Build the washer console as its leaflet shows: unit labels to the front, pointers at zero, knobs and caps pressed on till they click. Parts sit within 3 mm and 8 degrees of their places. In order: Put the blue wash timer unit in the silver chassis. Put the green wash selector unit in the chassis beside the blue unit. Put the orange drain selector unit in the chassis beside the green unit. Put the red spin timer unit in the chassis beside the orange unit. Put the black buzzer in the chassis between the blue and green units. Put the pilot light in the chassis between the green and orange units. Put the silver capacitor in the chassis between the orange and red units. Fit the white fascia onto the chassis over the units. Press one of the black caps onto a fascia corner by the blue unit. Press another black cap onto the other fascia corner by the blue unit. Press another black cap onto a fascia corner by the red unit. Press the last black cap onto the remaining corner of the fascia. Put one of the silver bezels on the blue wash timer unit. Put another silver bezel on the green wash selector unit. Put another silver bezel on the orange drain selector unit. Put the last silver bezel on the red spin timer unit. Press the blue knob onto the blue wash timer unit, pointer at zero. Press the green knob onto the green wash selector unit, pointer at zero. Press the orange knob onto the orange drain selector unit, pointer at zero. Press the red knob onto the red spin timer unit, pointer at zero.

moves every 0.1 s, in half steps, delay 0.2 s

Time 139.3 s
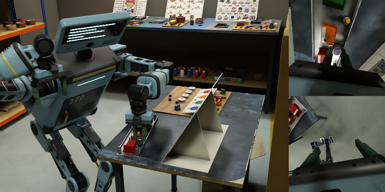C522 R402627568501600500431501428110e336609551 L485687587498600492596500473024e518634661

hold
L500500500
hold
hold
hold
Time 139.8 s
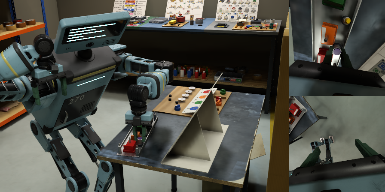C522 R402627568501600500431501428110e336609551 L485687587498600492596499473024e518634661

hold
hold
L499500502500500500510
hold
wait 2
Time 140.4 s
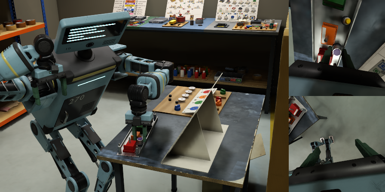C522 R402627568501600500431501428110e336609551 L485687587498600492596500473034e518634661

L500492500
L502474501
L509452510
L525432531500502500500
L542430552500502500540
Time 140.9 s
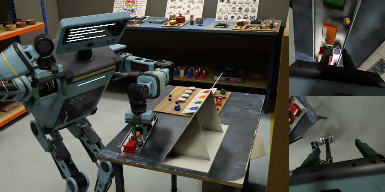C522 R402627568501600500431501428110e336609551 L485685587498600492596500473034e518633661

L555446570503504499540
L562466579503504499540
L567480583502504501540
L568488586502504501540
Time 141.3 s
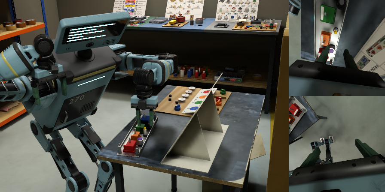C522 R402627568501600500431501428110e336609551 L493672597499600492596499472051e525627671

L567492588503504499530
L567496588504504500500
L568500586504504500500e523502592
L568504586502504501500e517502596
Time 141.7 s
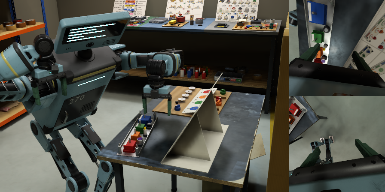C522 R402627568501600500431501428110e336609551 L508668616499600493595499469109e534627691

L568506586502504501500e510502596
L568506586503504499500e505508594
L566508585503504499500e499512585
L568512586503504499500e494512588
